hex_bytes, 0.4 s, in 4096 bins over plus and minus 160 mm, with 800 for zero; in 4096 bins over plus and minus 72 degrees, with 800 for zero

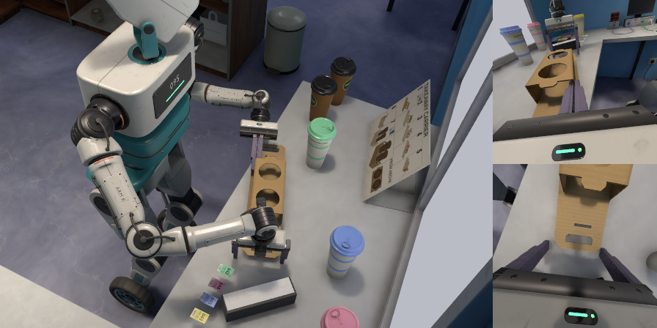R 103 1310 739, 2 99 16, 99 0 -10, 128. L 93 1281 1057, -9 32 -94, -100 1 9, 2. Base. Camera 1334, 4 77 64, 100 -5 0

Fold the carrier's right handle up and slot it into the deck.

79050479180389980000988B7FF7AA800800800FFF800800800
